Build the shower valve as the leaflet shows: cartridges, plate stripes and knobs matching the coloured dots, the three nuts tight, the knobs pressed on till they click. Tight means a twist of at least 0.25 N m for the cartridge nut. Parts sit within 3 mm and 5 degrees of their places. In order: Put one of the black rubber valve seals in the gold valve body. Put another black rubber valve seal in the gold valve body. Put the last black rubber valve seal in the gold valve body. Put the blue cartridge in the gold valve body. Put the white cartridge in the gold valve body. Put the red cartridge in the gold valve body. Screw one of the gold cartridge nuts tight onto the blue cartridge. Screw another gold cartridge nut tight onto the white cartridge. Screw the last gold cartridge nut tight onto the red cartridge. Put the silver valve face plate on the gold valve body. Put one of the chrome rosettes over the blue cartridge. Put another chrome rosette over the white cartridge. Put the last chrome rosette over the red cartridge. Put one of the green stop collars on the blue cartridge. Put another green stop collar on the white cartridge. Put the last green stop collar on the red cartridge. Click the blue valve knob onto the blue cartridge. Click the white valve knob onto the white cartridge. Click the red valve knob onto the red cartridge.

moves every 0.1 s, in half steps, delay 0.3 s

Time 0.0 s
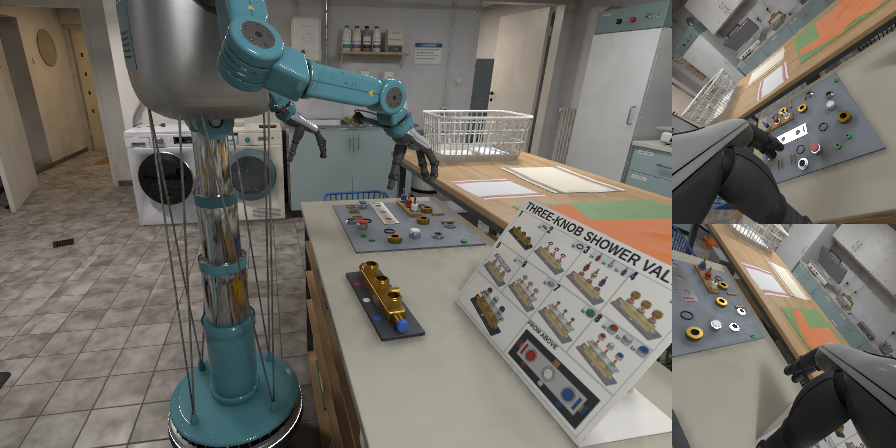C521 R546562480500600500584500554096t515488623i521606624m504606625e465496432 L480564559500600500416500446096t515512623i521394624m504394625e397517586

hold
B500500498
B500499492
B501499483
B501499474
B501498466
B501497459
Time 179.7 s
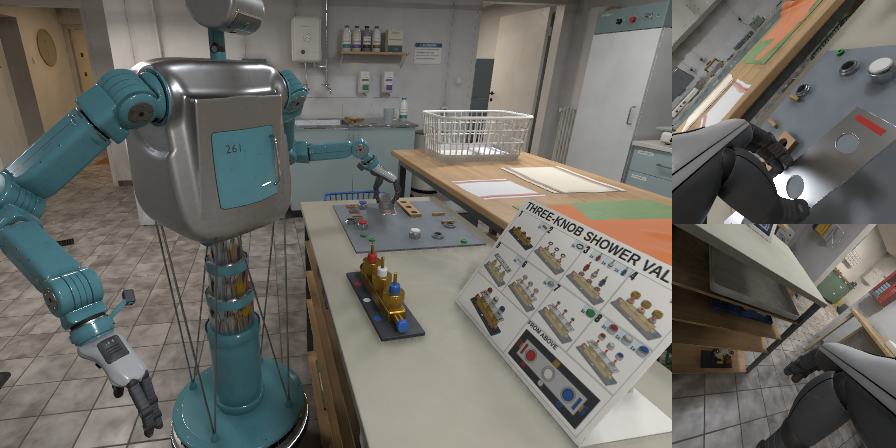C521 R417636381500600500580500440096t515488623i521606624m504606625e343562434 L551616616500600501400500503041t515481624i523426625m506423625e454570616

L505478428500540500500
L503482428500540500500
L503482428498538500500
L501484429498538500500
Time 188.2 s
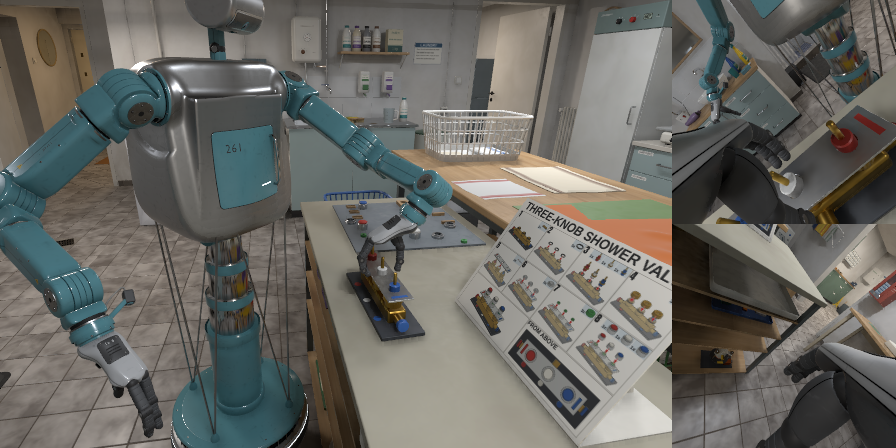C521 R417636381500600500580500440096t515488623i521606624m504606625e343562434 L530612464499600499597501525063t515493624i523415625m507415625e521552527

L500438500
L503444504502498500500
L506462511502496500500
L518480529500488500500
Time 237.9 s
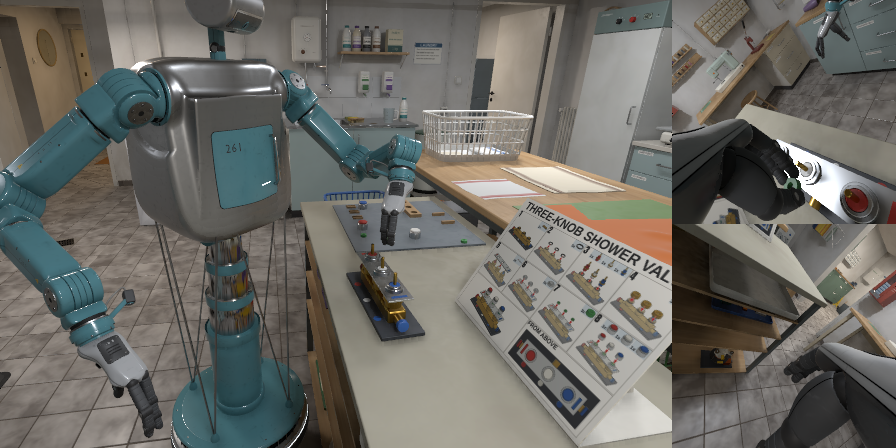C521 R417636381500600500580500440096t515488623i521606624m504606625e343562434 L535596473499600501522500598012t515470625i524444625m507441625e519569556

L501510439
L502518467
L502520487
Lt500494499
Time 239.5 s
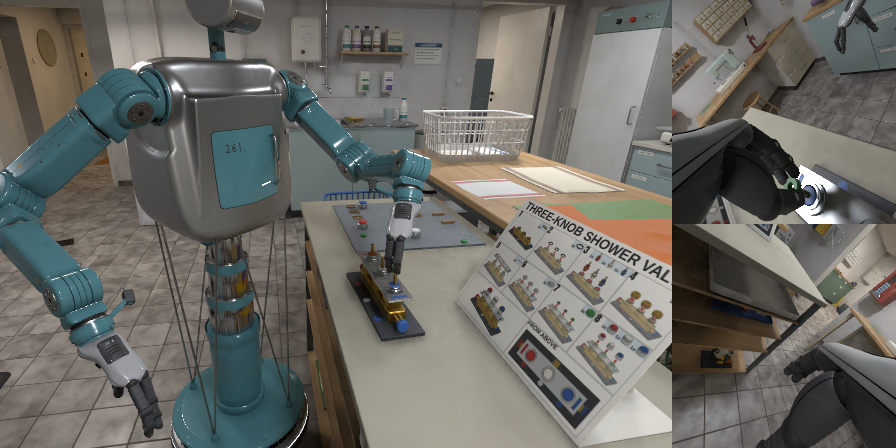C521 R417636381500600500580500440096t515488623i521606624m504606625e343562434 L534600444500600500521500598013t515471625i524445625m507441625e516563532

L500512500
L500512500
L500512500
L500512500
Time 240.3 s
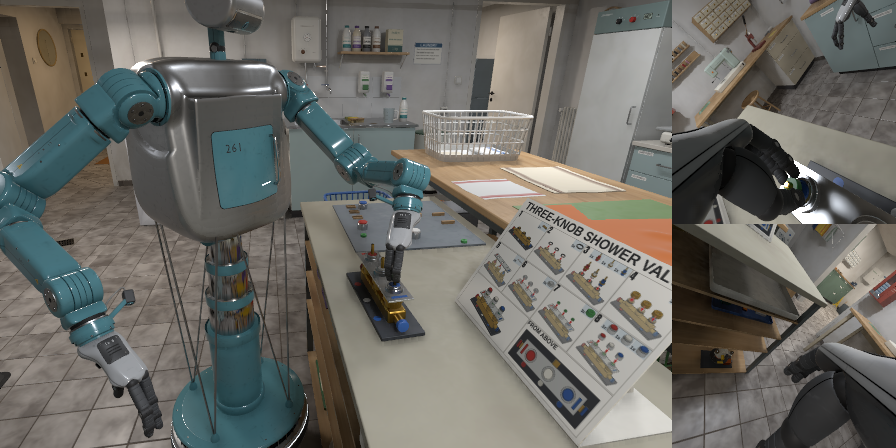C521 R417636381500600500580500440096t515488623i521606624m504606625e343562434 L534605444500600500521500598013t515471625i524445625m507441625e515564532

L500508502
hold
hold
L500500500
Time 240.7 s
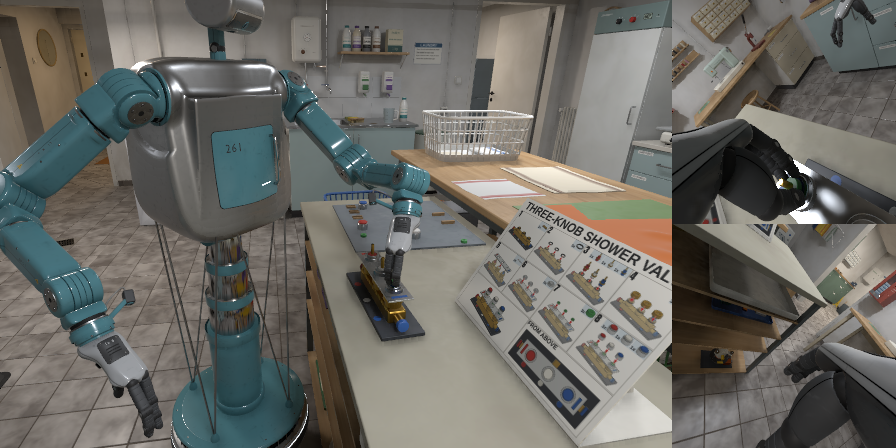C521 R417636381500600500580500440096t515488623i521606624m504606625e343562434 L534607444500600500521500598013t515471625i524445625m507441625e515564532

Lt500498500i500501500m500502500
L500498500t500501500i500499500m500499500
L500496500t500501500i500499500
L500486500t500502500i500498500m500498500
L500472500t500502500i500497500m500498500
L500458500t500504500i500496500m500496500
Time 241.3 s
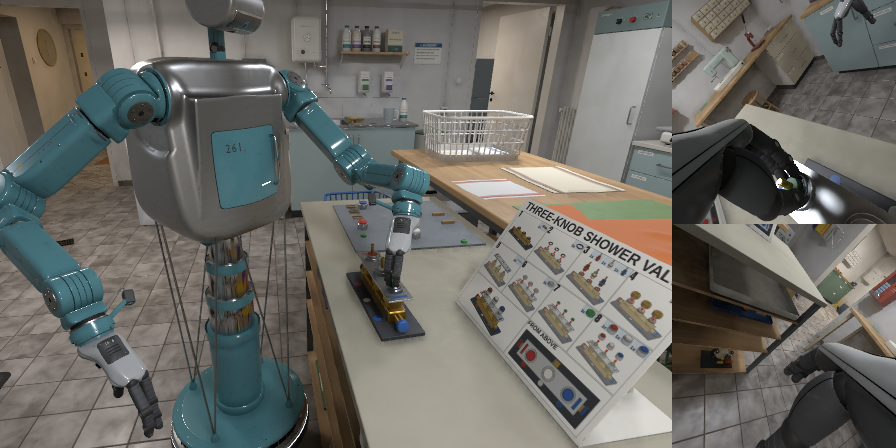C521 R417636381500600500580500440096t515488623i521606624m504606625e343562434 L534607444500600500521500598015t515472625i524444625m507440626e515564532

L502450502t500508500i500487500m500490500
L509462513t500505500
L516480532t501502500
L527494558
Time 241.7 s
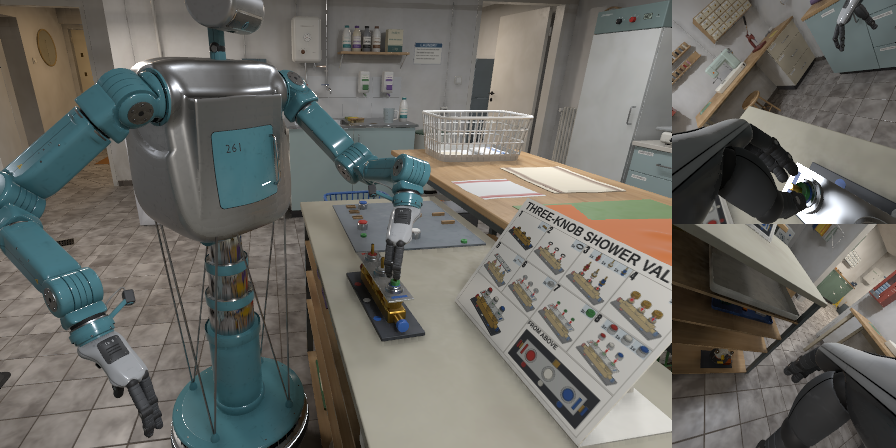C521 R417636381500600500580500440096t515488623i521606624m504606625e343562434 L534602444500600500521500598020t515474625i524441625m507437626e516563533

L538498580t500499500
L543500596
L540502604
L535504607
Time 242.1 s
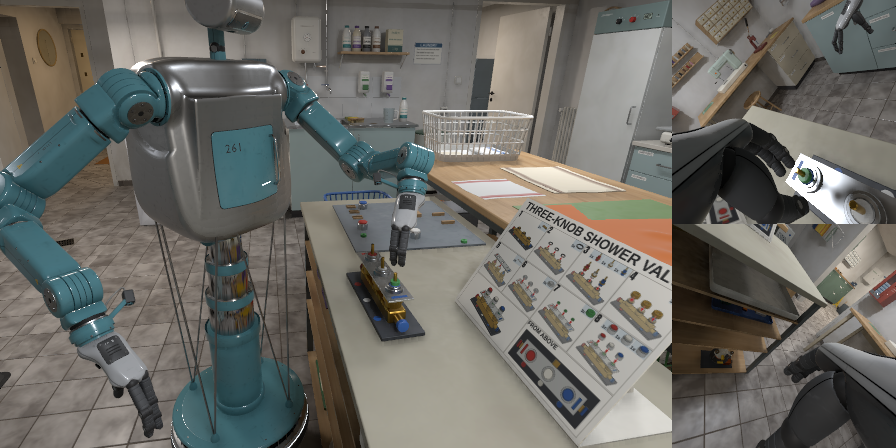C521 R417636381500600500580500440096t515488623i521606624m504606625e343562434 L539597453500600500521500598035t515479625i524429625m507429626e519563538

L529506609
L523508610
L517510611
L511510612
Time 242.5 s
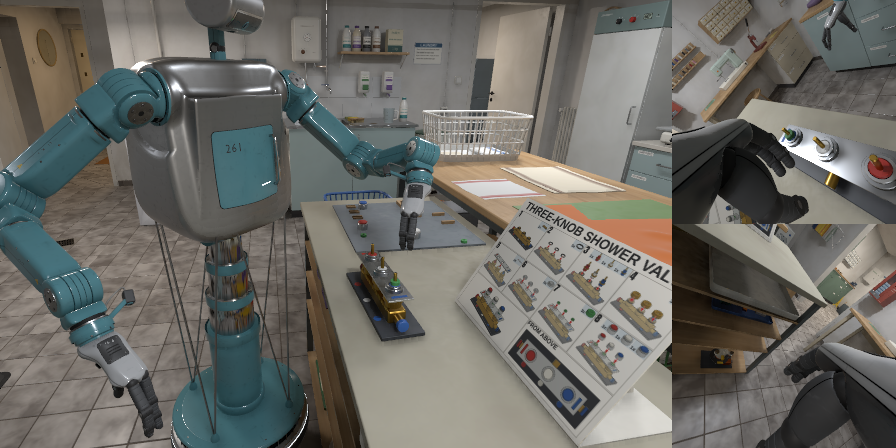C521 R417636381500600500580500440096t515488623i521606624m504606625e343562434 L547597475500600499521501598034t515478625i524429625m507429626e522566556

L503510613
L495512613
L488514610e466488598
L482516609e459482595
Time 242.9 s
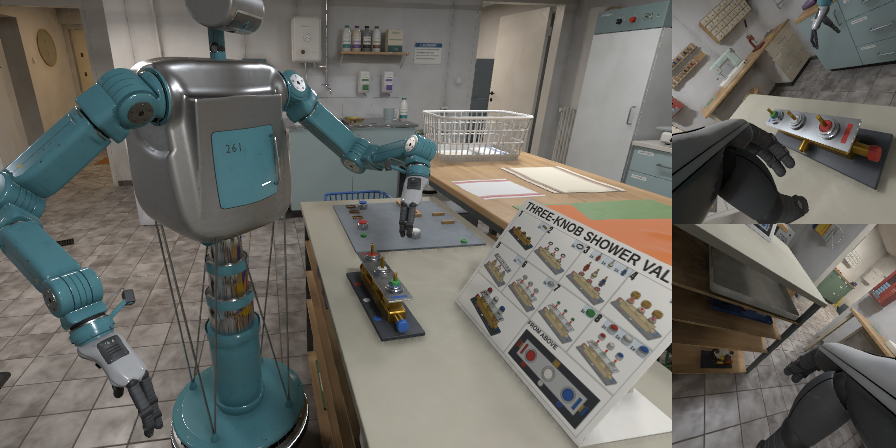C521 R417636381500600500580500440096t515488623i521606624m504606625e343562434 L550599499500600499521501598034t515478625i524429625m507429626e520567577

L474518609e453474596
L468520608
L461522605
L456524600
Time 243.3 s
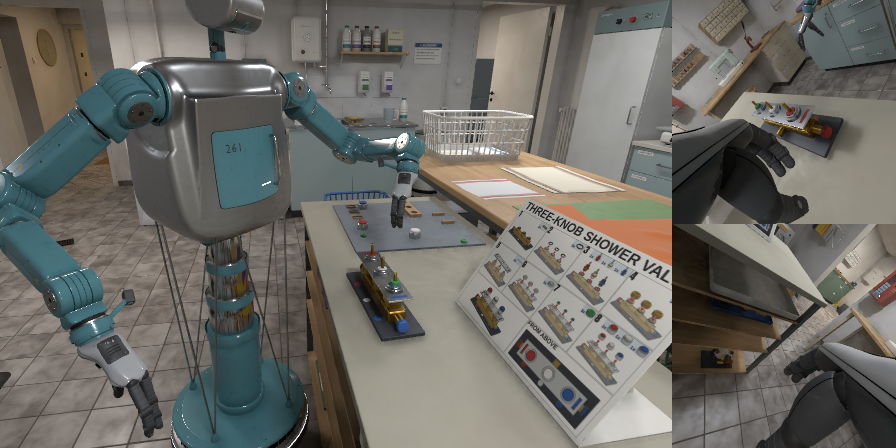C521 R417636381500600500580500440096t515488623i521606624m504606625e343562434 L547602523500600499521501598034t515478625i524429625m507429626e513564598

L451528597e421480566
L447534596
L444542590
L447550577
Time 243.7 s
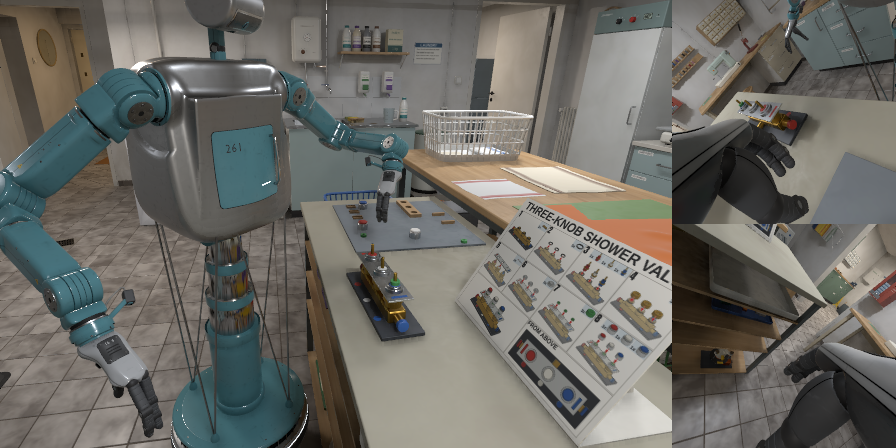C521 R417636381500600500580500440096t515488623i521606624m504606625e343562434 L539606542500600499521501598034t515478625i524429625m507429626e500556618

L456554559
L474548533
L490536514
L498520502
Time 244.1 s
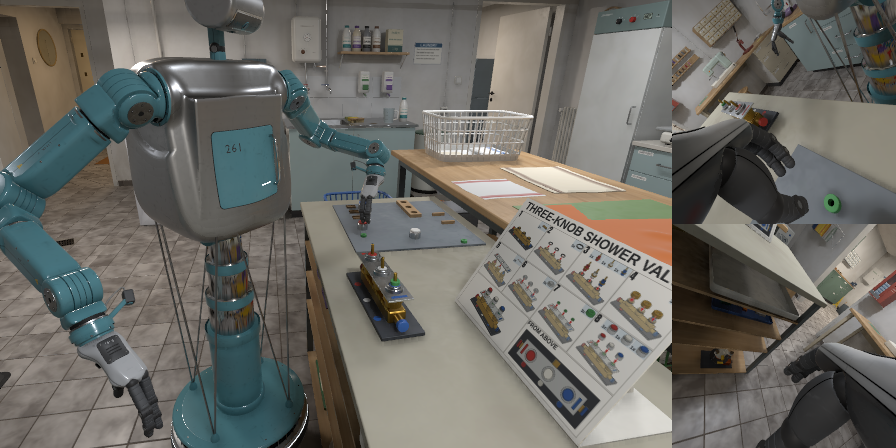C521 R417636381500600500580500440096t515488623i521606624m504606625e343562434 L527615562500600499521501598034t515478625i524429625m507429626e482555626

hold
hold
hold
L502506500
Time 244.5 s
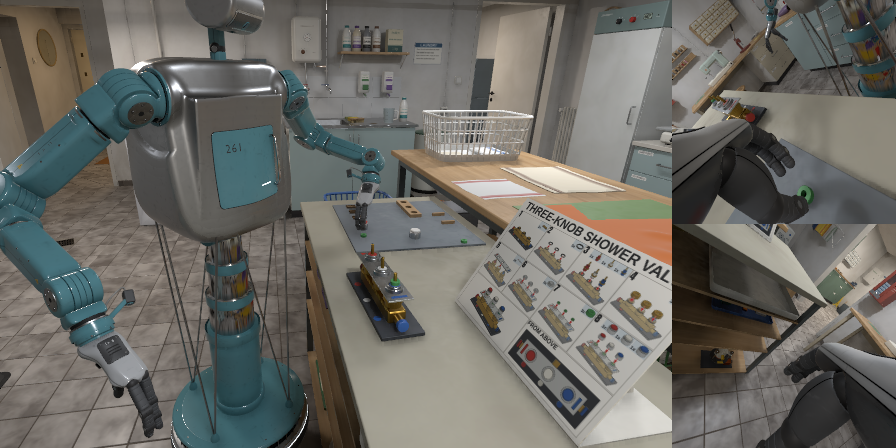C521 R417636381500600500580500440096t515488623i521606624m504606625e343562434 L525622565500600500522500598034t515478625i524429625m507429626e477557627

L504516499
L506528499
L506538501
L506532501500500498500
L502522500
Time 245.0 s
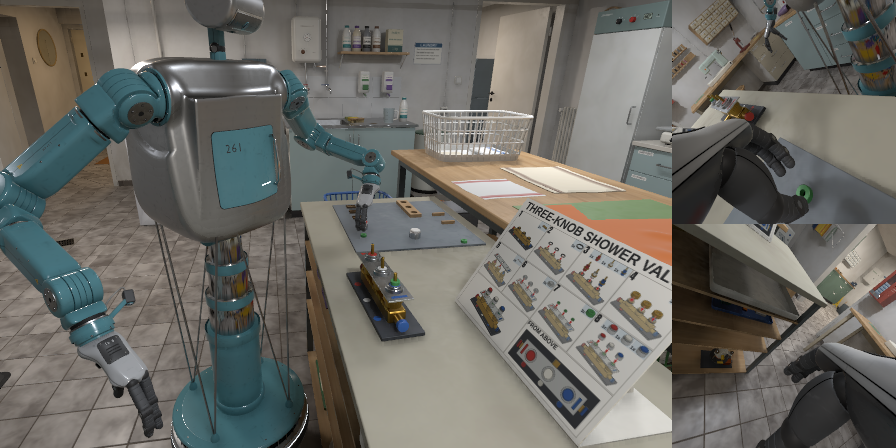C521 R417636381500600500580500440096t515488623i521606624m504606625e343562434 L525623565500600500522500598034t515478625i524429625m507429626e477558626

L500510500
L500504500
hold
hold
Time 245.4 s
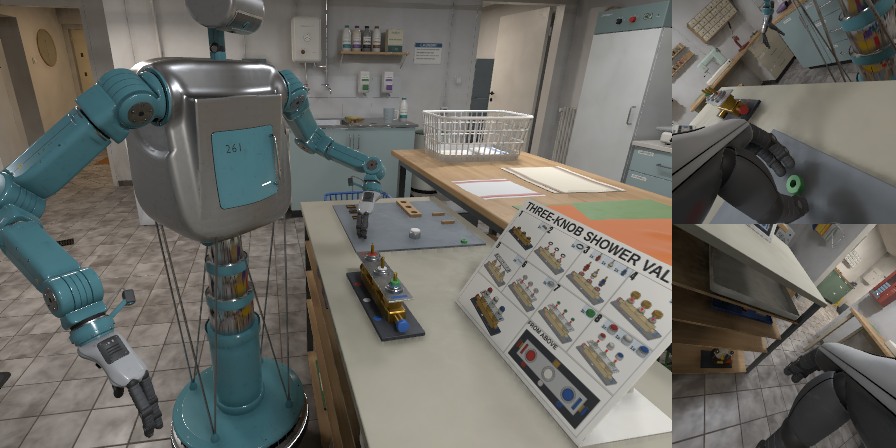C521 R417636381500600500580500440096t515488623i521606624m504606625e343562434 L526630565500600500522500598034t515478625i524429625m507429626e478560624

Lt500493500i500505500m499506500
L500500500
Li500505500m500506499
Lt500492499i500505500m500506499
Lt500493499i500505500m500505500
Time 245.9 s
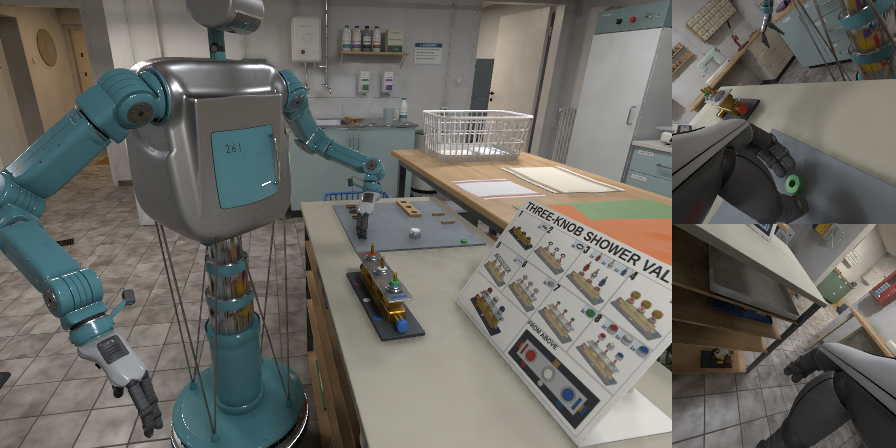C521 R417636381500600500580500440096t515488623i521606624m504606625e343562434 L526630565501600500522500598031t515477625i524432625m506432626e478560624

Lt500494499i500505500m500504500
L500500500t500495500i500505500m500505500
Lt500501500i499505500m500499500
Lt500497499i499501499m500501499
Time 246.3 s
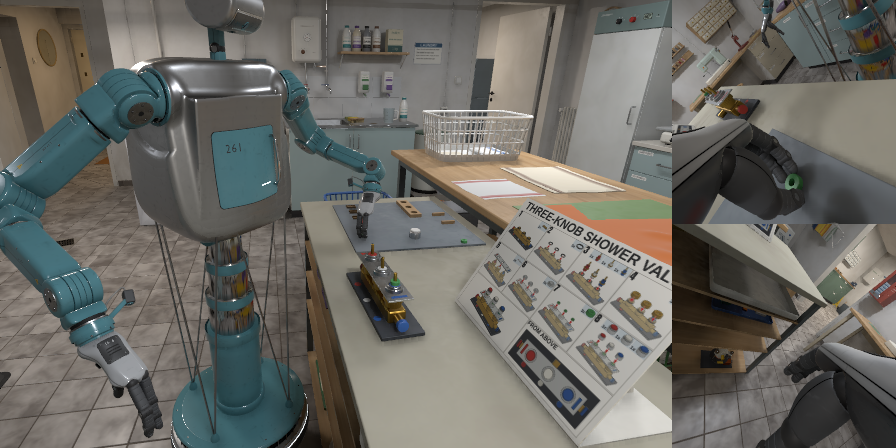C521 R417636381500600500580500440096t515488623i521606624m504606625e343562434 L526630565501600500522500598016t515470625i524438625m506438625e478560624

Lt501492498i499502499m500503499
L500502500t501493498i500500499m500502499
L500502500t501496499
Lt500496499i499502499
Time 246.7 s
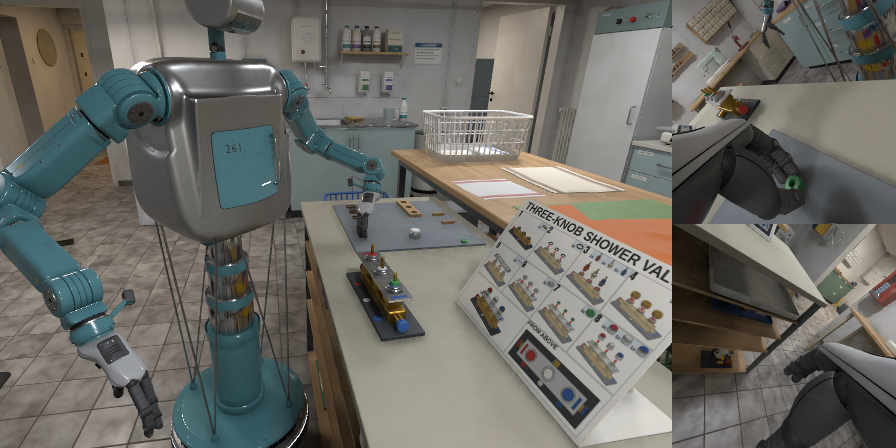C521 R417636381500600500580500440096t515488623i521606624m504606625e343562434 L526630565500600500522500598015t515470625i524440625m506439625e478560624

Lt500495499
Lm500503499
Lt501494498i500503499
Lt501493498
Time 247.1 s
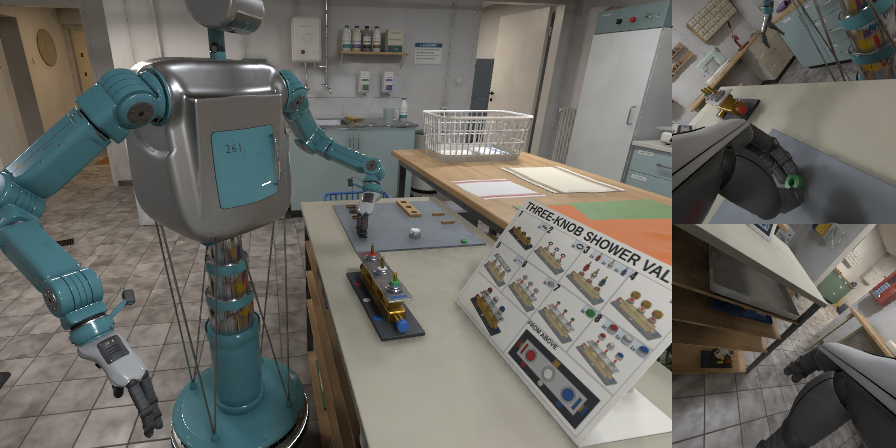C521 R417636381500600500580500440096t515488623i521606624m504606625e343562434 L526630565500600500522500598014t515469624i524440625m506439625e478560624

hold
hold
L500488500
L500472498
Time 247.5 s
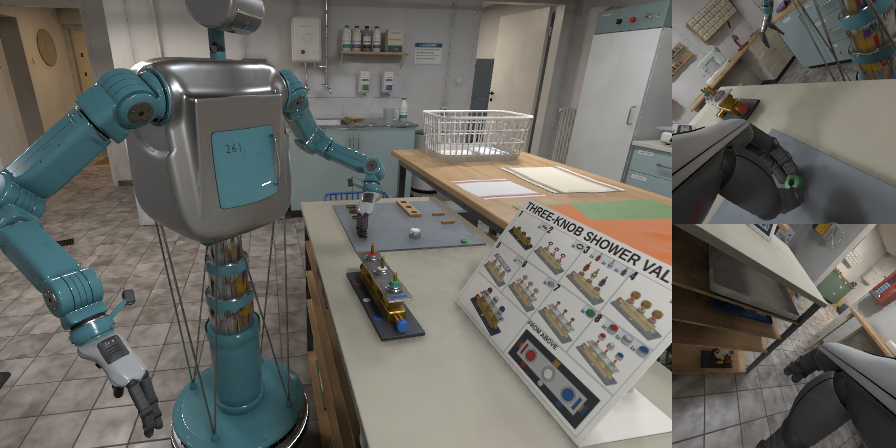C521 R417636381500600500580500440096t515488623i521606624m504606625e343562434 L526630565501600500522500598014t515469624i524440625m507439625e478560624

L500448488
L501430473
L502424447
L504428422
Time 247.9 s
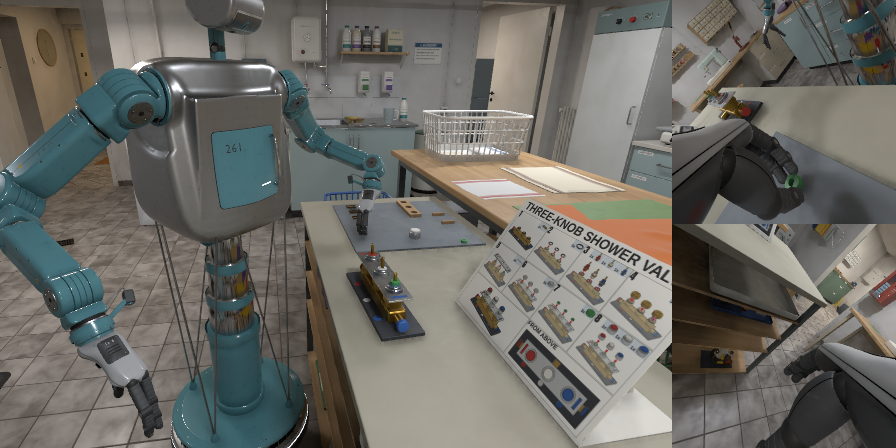C521 R417636381500600500580500440096t515488623i521606624m504606625e343562434 L526626564500600500521500598014t515468624i524440625m507439625e478559625

L504440406
L505450399
L504460393
L504466391e574526437
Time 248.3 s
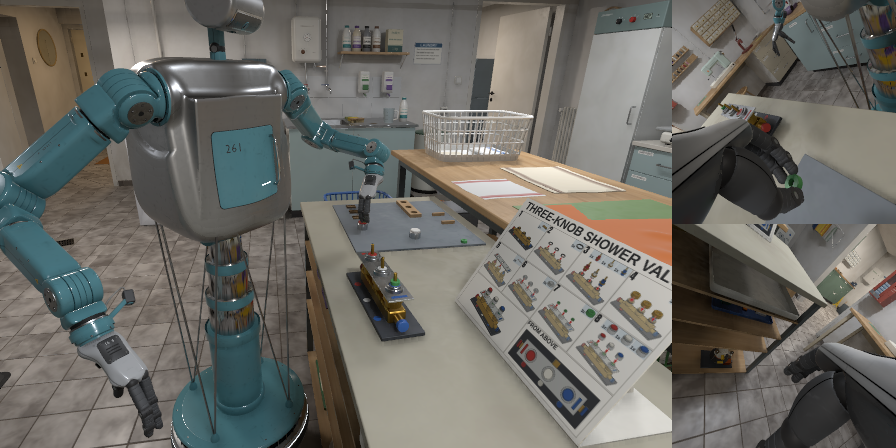C521 R417636381500600500580500440096t515488623i521606624m504606625e343562434 L527610552501600500522500598014t515468624i524440625m507439625e484556625

L503470389e564540421
L505474387e555548406
L505478387498500500500e550546397
L503480387e542540390
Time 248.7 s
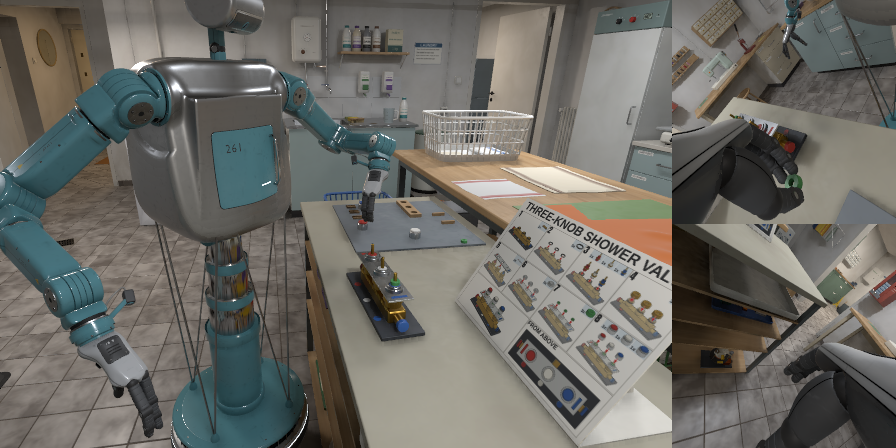C521 R417636381500600500580500440096t515488623i521606624m504606625e343562434 L528602529501600501521499598014t515468624i524440625m507439625e500559616

L505482387e536532387
L505484385e529524385
L503488385
L503492387
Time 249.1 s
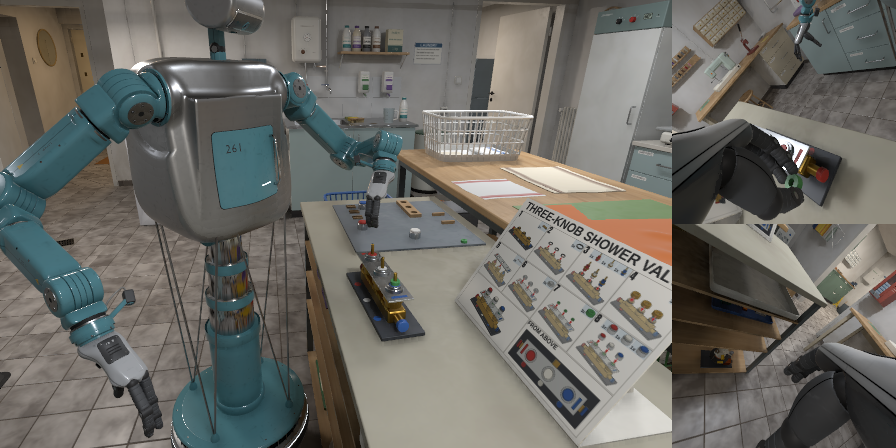C521 R417636381500600500580500440096t515488623i521606624m504606625e343562434 L529598505500600500522500598014t515468624i524440625m507439625e511568595

L505496389
L504498393
L502504412
L502510436
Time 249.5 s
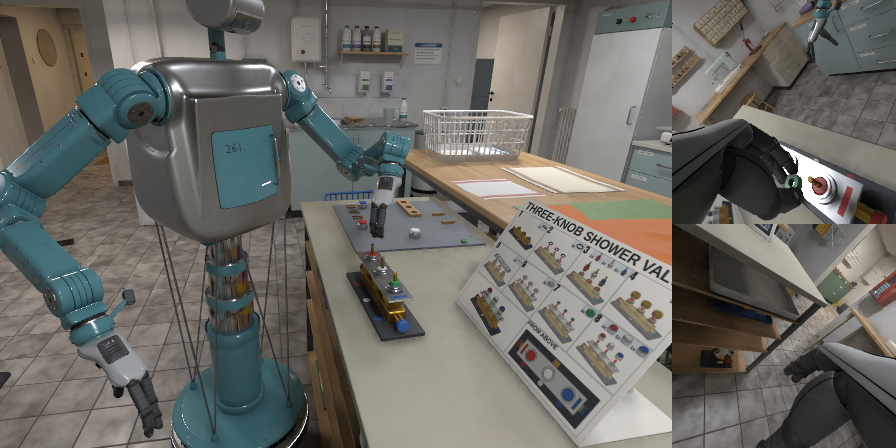C521 R417636381500600500580500440096t515488623i521606624m504606625e343562434 L530595481500600500522500598014t515468624i524440625m507439625e517571570

L502516467
L502518489
L500514500
L500506500
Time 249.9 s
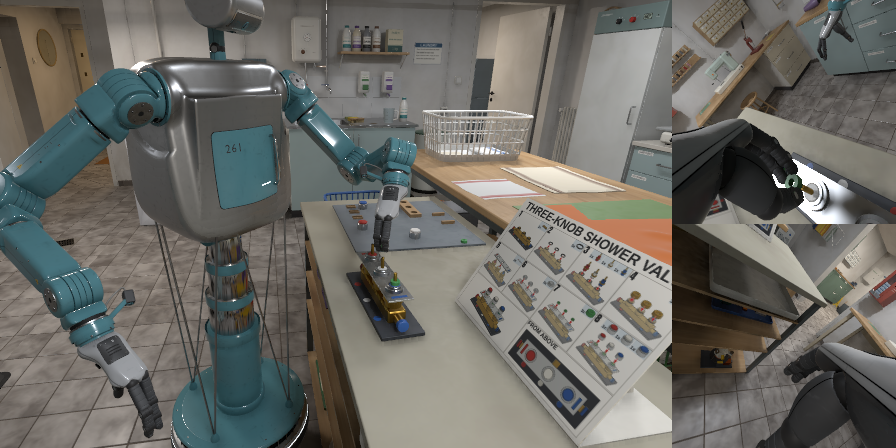C521 R417636381500600500580500440096t515488623i521606624m504606625e343562434 L530596464500600500522500598014t515468624i524440625m507439625e518570552

hold
hold
hold
L500500502
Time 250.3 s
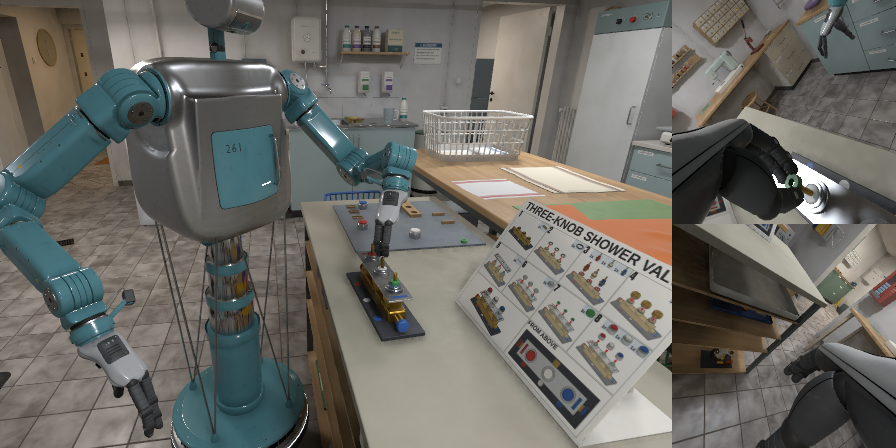C521 R417636381500600500580500440096t515488623i521606624m504606625e343562434 L531599464500600500521500598014t515468624i524440625m507439625e517570552

L501502504
L500506502
L500510500
L500512500
L500512500
L500512500
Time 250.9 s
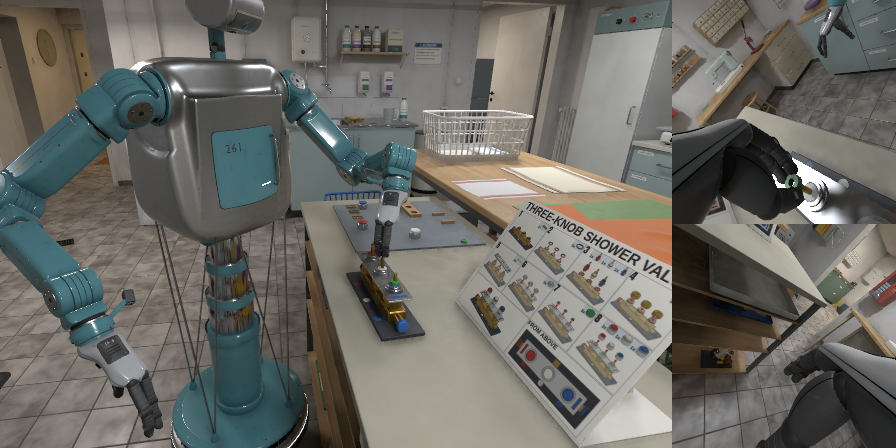C521 R417636381500600500580500440096t515488623i521606624m504606625e343562434 L531599464500600500521500598014t515468624i524440625m507439625e517571552

L500512500
L500512500
L500512500
L498512500
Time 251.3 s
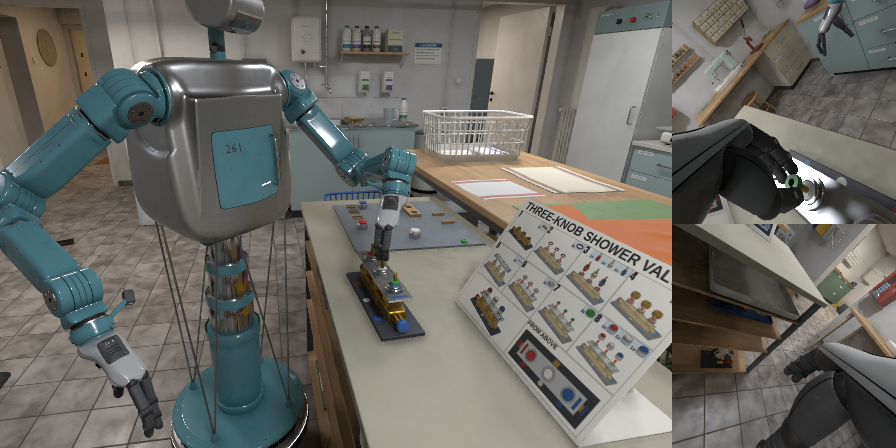C521 R417636381500600500580500440096t515488623i521606624m504606625e343562434 L531602464500600500521500598014t515468624i524440625m507439625e516571552

L498512500
L500512500
L500512500
L500512500
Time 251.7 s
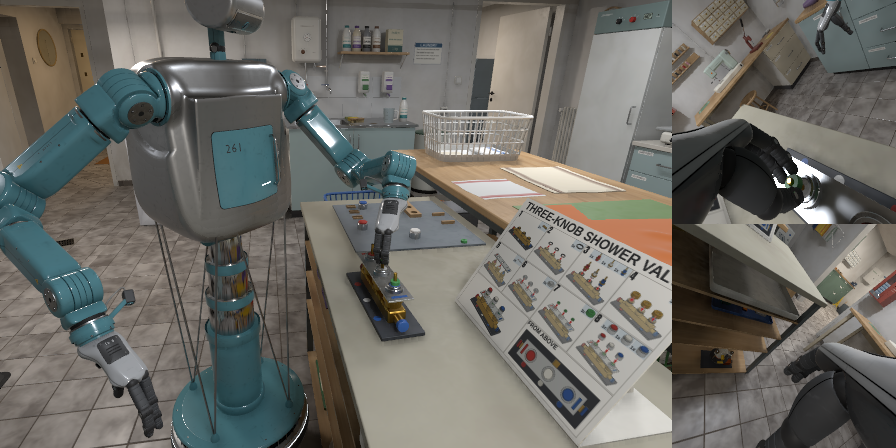C521 R417636381500600500580500440096t515488623i521606624m504606625e343562434 L531604464500600500521500598014t515468624i524440625m507439625e516572553

L500510500i499502500m499504499
L500506500
hold
hold
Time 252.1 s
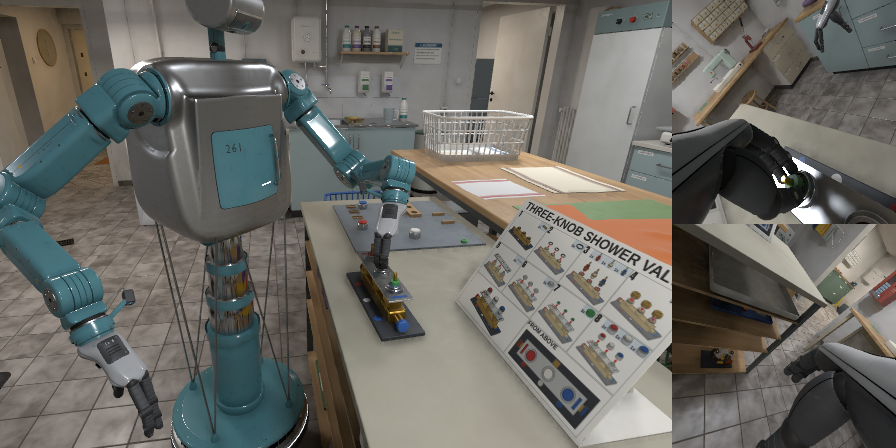C521 R417636381500600500580500440096t515488623i521606624m504606625e343562434 L530607464500600500521500598014t515468624i524440625m507439625e515573553

Lt500496499m500502499
L502498500t500499500i500501500m500501500
Lt500501500i500499500m500499500
L500496500t500501500i500498500m500498500
L500484500t500502500i500498500m500498500
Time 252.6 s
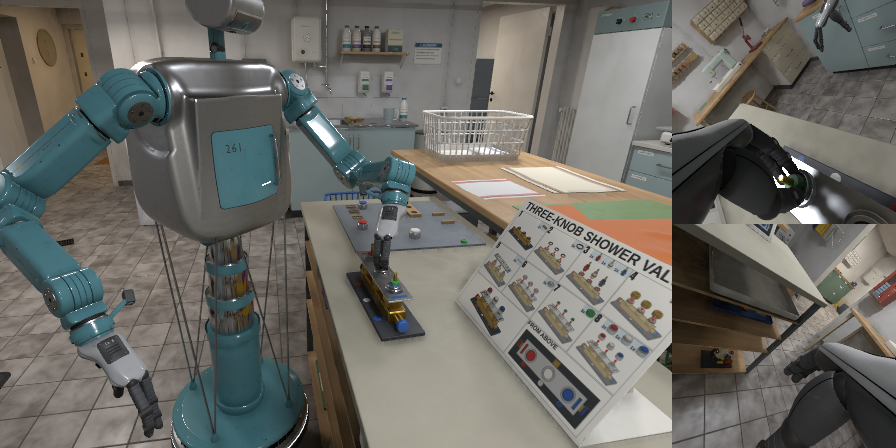C521 R417636381500600500580500440096t515488623i521606624m504606625e343562434 L530608464500600500521500598014t515468624i524440625m506440625e515573553

L500470500t500502500i500497500m500497500
L500456500t500506500i500493500m500493500
L503452504t500507500i500492500m500492500
L511464514500496502500
